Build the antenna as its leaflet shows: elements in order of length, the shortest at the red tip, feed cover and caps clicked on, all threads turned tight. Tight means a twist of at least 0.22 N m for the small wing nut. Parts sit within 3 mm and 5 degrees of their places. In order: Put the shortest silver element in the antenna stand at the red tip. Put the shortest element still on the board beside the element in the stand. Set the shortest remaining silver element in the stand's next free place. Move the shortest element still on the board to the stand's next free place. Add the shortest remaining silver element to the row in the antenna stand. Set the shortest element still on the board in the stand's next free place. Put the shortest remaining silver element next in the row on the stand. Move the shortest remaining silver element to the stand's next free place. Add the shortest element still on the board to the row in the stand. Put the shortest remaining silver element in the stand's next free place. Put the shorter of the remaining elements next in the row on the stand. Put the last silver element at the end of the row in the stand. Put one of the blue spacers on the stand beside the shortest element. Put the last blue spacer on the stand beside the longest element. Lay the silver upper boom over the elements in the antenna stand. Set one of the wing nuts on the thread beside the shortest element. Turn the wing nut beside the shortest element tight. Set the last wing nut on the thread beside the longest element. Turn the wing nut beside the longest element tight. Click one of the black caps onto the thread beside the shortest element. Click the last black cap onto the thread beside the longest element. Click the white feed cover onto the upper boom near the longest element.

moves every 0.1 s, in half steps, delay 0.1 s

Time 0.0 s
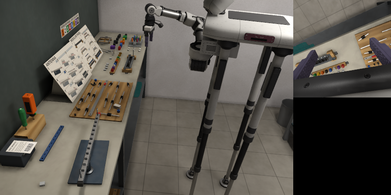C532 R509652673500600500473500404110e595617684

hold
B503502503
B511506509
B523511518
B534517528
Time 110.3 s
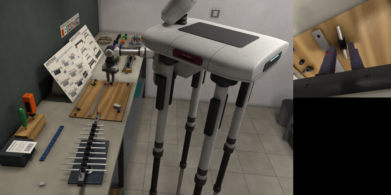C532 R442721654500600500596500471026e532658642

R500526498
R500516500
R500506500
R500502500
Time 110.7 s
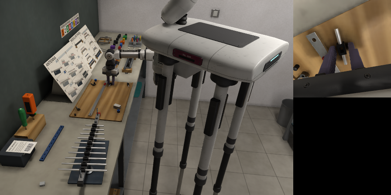C532 R443727654500600500596500472026e532661641

R500500498500500500474
hold
R500500500
hold
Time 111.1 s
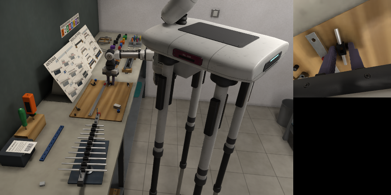C532 R443727654500600500596500472026e532661641

hold
hold
hold
hold
R500482500e498484502
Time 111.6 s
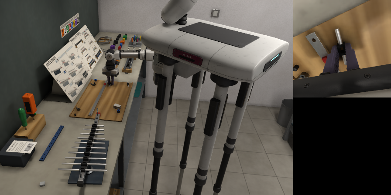C532 R443727654500600500596500472015e532661641

R499462494e500474502
R500440473500502500500e508466502
R501434449500506500500e506470501
R501442422500514500500e504472501
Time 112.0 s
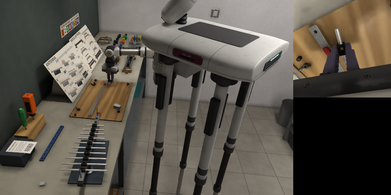C532 R442718651500600500596500471015e532657642

R500458404498522500500e500478502
R501468394498528500500
R499470391498532500500
R499470389498532500500
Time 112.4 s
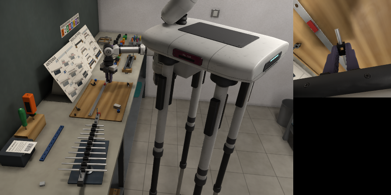C532 R442709631500600500589501455015e532652642

R501470392498530500500e471482500
R501470392498530500500e467478499
R499470391498532500500e456476497
R499472391498532500500e450482495
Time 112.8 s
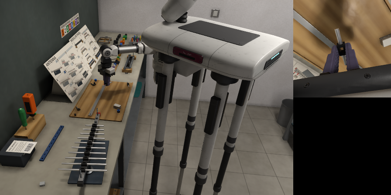C532 R442703608500600500577500436015e527648642

R499468391500532500500e441472491
R501472390498530500500
R501474390498530500500
R499474391498532500500
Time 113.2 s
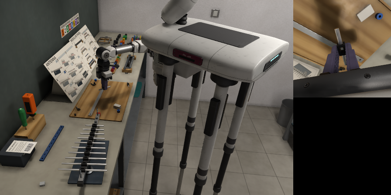C532 R441697585500600500561500421015e515644640

R499478389498532500500e418464472
R499480389498532500500e417464468
R501482390498532500500
R499486389498530500500
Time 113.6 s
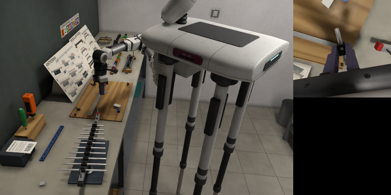C532 R441692562500600500542500409015e498637635

R500490387500530500500
R500494387500532500500e408468433
R502496388498532500500e415468428
R499498389498530500500e419472421
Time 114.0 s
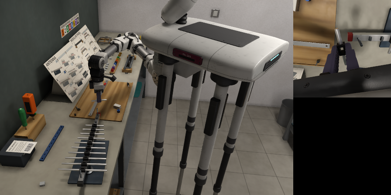C532 R440690539500600501521501402015e478631624

R499504391498528500500
R500524404498522500500
R500544424498514500500
R499550457
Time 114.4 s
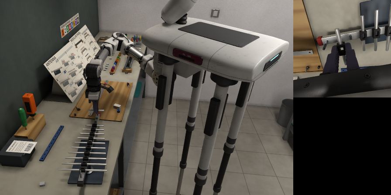C532 R440693518500600500503500400015e462627607

R500542482500502500500
R501524496
hold
hold
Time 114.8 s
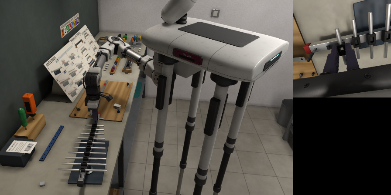C532 R440701514500600500501500400015e457631602

hold
R498504502
R496510501500502500500
R496518501e500502502
R500522502
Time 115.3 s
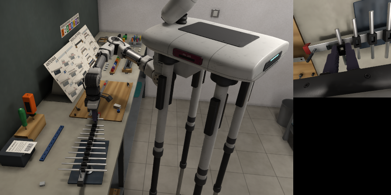C532 R439702514500600500500500400015e457631602

R500522500
R500522500
R500516500
hold
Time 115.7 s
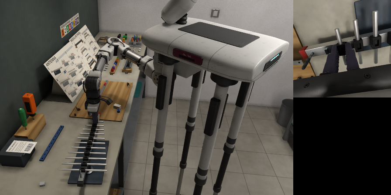C532 R439706514500600500500500400015e456633602

hold
R500504500498500500510
R500504500498500500507
hold
hold
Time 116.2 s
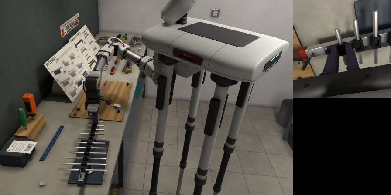C532 R440706514500600500500500400019e456633602

R500490500
R500470502
R501448513
R507428532502504500500e532460530
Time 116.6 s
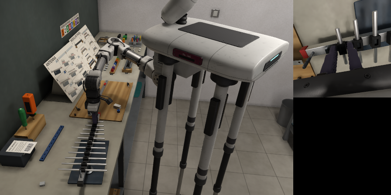C532 R439704514500600499500499400022e457632602

R514430558500512500500e554458551
R520452586500522500500
R524478606500528500500
R525494612500532500500
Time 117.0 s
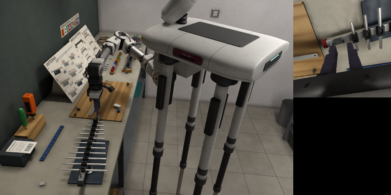C532 R442691525500600499492499400022e467626612

R525502612500534498500e606502578
R525506612500534498500e614502570
R526508614502534500500
R526510614502534500500
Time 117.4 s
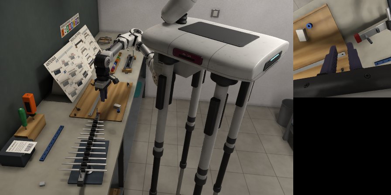C532 R448691549500600499469499405022e490626629

R525512612500534498500
R525516612500532498500e620516532
R525520612500532500500e618514522
R525520612502534500500e614516514
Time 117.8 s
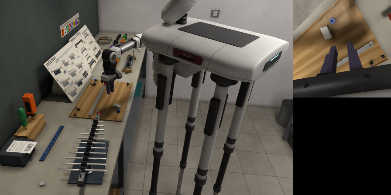C532 R454693572500600499447499415022e516630638

R523522609502534500500e603516506
R523524609500534500500e597516498
R525524612500534498500
R525524612502534498500
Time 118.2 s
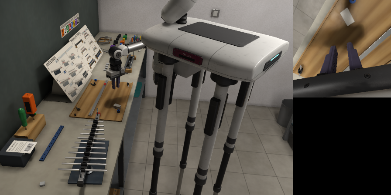C532 R459698595499600499428499431022e538634640

R525524610502532500500
R523524609500532500500e560514488
R525524610500534500500e548512488
R525526612502534500500e543512489
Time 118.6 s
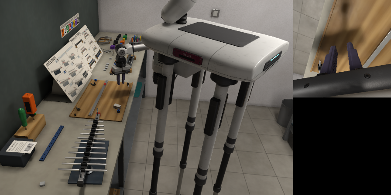C532 R465703618500600499414499450022e553638637

R525526610502534500500e535514491
R523526609500532500500e522516494
R521532603500528500500e515518497
R520546588502520500500
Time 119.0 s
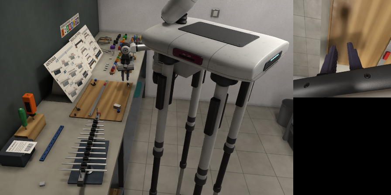C532 R471709641500600499404499472022e561641635

R515554561502510500500
R507550532
R500534510
R498516502
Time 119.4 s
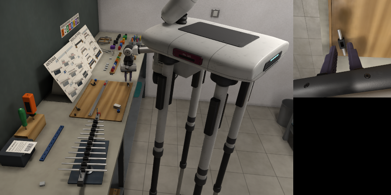C532 R474719654499600499402499481022e562647635

hold
hold
hold
R500510500500502498500
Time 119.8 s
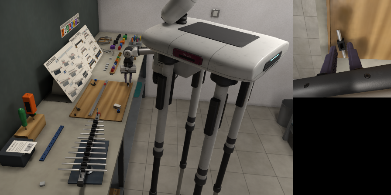C532 R474721655499600500402499481022e561648636

R500524502500504498500
R500530502
R500528500e498510502
R500516500e496502501
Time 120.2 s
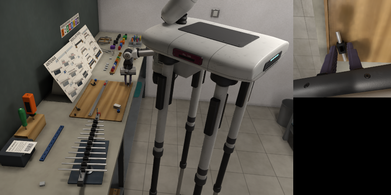C532 R474725655500600500401500483022e561650636

hold
R500502500
R500498500500500500478
hold
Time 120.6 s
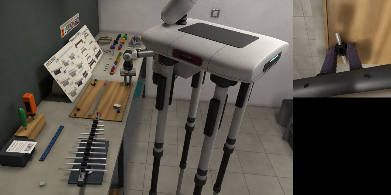C532 R474727655500600500401500483022e560650636

R500500500
hold
hold
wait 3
R500482500
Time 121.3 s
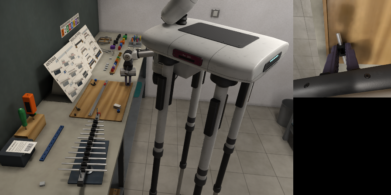C532 R474727655500600500401500483015e560650636

R499460496
R498436479500498500500
R495424456500494500500e505456495
R493430429500484500500e503456495
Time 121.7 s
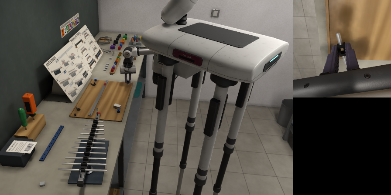C532 R474719653500600500402500482015e561647636

R490446406500474500500e497468497
R488462393498468500500e494474499
R488464393498466500500e487478501
R489466391498466500500e479480504
